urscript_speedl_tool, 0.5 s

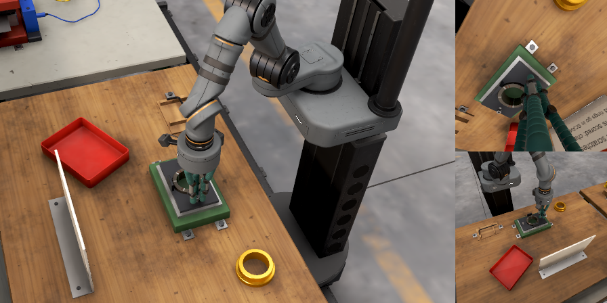R -5 1134 905, 0 100 0, 32 0 -95, 12. Base. Camera 1209, 5 73 68, 100 -6 0

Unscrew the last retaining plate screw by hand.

speedl(in_tool([0.000, 0.000, 0.008, 0.00, 0.00, 0.00]), a=5)
rq_move(201)
set_base([0.000, 0.000, 0.000])
